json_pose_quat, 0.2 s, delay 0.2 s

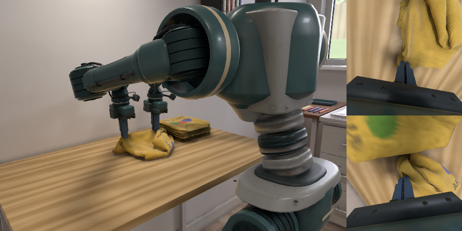R 568 -75 859, -1 5 -100, -100 -2 1, 4. L 554 86 868, -1 -4 -100, -100 -1 1, 2. Base. Camera -342 607 1186, 74 -64 -23, -66 -75 -2
{"right": {"position": [0.568, -0.075, 0.859], "rotation": [0.015, -0.713, 0.701, 0.021], "gripper": 0.004}, "left": {"position": [0.554, 0.086, 0.868], "rotation": [0.018, 0.710, -0.704, 0.012], "gripper": 0.002}, "base": [0.000, 0.000, 0.000]}

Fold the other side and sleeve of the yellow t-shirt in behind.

{"right": {"position": [0.573, -0.075, 0.832], "rotation": [0.017, -0.713, 0.701, 0.019], "gripper": 0.005}, "left": {"position": [0.562, 0.086, 0.842], "rotation": [0.016, 0.710, -0.704, 0.015], "gripper": 0.004}}
